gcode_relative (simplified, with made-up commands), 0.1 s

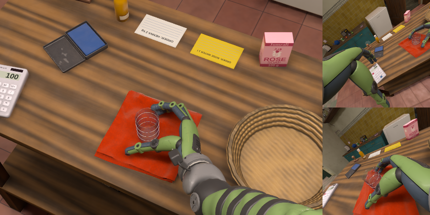R 672 113 734, 0 88 -48, 100 0 0, 97, tips 15 -13 145, 24 98 144, 6 99 144. L 500 389 904, 0 0 -100, -100 0 0, 118, tips 15 27 141, 23 -110 144, 6 -110 144. Camera 254 -178 1637, 46 27 -85, 48 -88 -2

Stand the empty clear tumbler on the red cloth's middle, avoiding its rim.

T1 G91 G1 X0.0 Y0.0 Z0.0 A0.0 B0.0 C0.0 S118.1
T1 M100 (thumb) -0.4 -3.6 -1.3
T1 M100 (index) 0.0 1.7 0.0
T1 M100 (middle) 0.0 1.1 0.0
